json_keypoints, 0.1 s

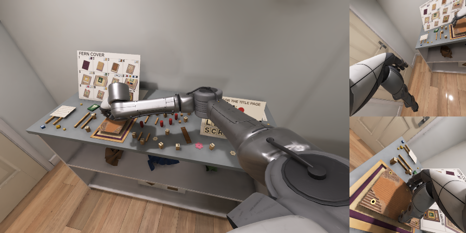R 758 -34 50, 26 -22 -94, 73 68 4, 84, tips 10 -1 134, 26 102 135, 6 95 136, -11 92 131. L 424 499 301, 0 0 -100, -100 0 0, 104, tips 9 10 133, 25 -112 135, 7 -113 135, -11 -113 131. Base. Head -29 41. Camera 128 -38 537, 66 -36 -66, -48 -88 0
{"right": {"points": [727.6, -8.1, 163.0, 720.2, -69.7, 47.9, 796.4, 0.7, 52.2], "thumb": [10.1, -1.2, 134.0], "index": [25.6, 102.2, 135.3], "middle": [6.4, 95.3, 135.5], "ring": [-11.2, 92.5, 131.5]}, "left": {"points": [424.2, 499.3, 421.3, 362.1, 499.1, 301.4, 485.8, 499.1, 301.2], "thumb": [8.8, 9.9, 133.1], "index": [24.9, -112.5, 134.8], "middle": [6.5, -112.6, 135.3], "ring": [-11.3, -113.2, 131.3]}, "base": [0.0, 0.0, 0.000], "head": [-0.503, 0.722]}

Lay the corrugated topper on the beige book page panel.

{"right": {"points": [730.0, -11.9, 158.0, 726.3, -65.4, 41.7, 791.6, -5.2, 46.0], "thumb": [10.0, 6.4, 134.9], "index": [24.9, 95.5, 135.9], "middle": [6.4, 95.2, 135.5], "ring": [-11.2, 92.3, 131.4]}, "left": {"points": [424.2, 499.2, 421.3, 362.2, 499.1, 301.4, 485.9, 499.1, 301.2]}}
